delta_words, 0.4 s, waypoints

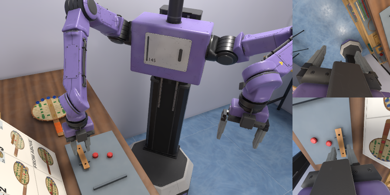R -195 650 578, 0 100 0, -88 0 -48, 35. L 305 486 499, 0 100 0, -95 0 31, 94. Base. Camera 712, 4 58 82, 100 -6 0

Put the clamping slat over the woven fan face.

R down 31 near 1 tipaway 0 L right 0 B500500500
